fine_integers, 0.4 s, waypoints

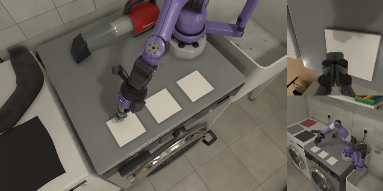R 372 -156 51, 32 -31 -89, -64 63 -45, 0. Camera 573 -28 615, -45 -12 -88, -22 98 -2
37215,-15641,5127,-11191,26713,-6312,0

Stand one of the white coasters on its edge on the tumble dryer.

37862,-15323,2236,-11076,26774,-6320,44
